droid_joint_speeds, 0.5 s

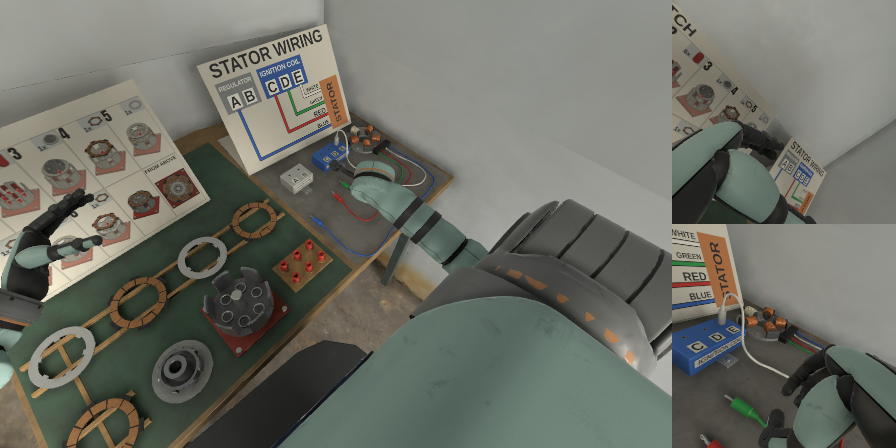R joints -2 31 1 108 20 -89 123, 428 -448 52, 44 8 -89, 21 -98 2, 9, tips 14 24 90, 14 55 92, 5 36 62. L joints 35 51 -49 110 55 7 99, 470 44 286, -4 -98 17, -99 6 10, 81, tips 13 10 103, 18 -89 104, 3 -89 105. Torso joints 297. Base. Camera 85 -49 634, 40 -39 -83, -65 -76 5

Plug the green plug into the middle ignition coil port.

[0.01, -0.02, 0.01, -0.04, -0.01, 0.03, 0.02, 0.89, 0.000, 0.000, 0.000, 0.000, 0.000, 0.000, 0.000, 0.000, 0.000, 0.00, 0.00, 0.00, 0.00, 0.00, 0.00, 0.00, 0.00, 0.000, 0.000, 0.000, 0.000, 0.000, 0.000, 0.000, 0.000, 0.000, 0.000, 0.000, 0.000, 0.000]
